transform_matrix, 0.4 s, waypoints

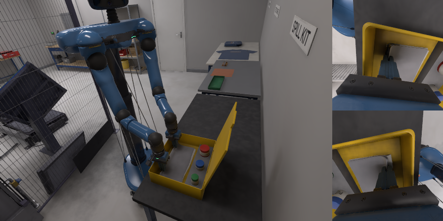R 553 -265 896, 7 2 -100, -96 -26 -8, 4. L 501 -73 895, 7 2 -100, 96 26 8, 3. Base. Camera 1032 -694 1702, -57 62 -54, 77 63 -10
right matrix: 0.259 -0.963 0.075 0.553 -0.966 -0.259 0.016 -0.265 0.004 -0.076 -0.997 0.896; gripper: 0.004
left matrix: -0.256 0.964 0.074 0.501 0.967 0.255 0.024 -0.073 0.004 0.078 -0.997 0.895; gripper: 0.003
base: 0.000 0.000 0.000

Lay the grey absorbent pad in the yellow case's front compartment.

right matrix: 0.258 -0.964 0.067 0.547 -0.966 -0.258 0.016 -0.267 0.002 -0.069 -0.998 0.890; gripper: 0.021
left matrix: -0.256 0.965 0.064 0.495 0.967 0.255 0.020 -0.075 0.003 0.067 -0.998 0.889; gripper: 0.022
base: 0.000 0.000 -0.001
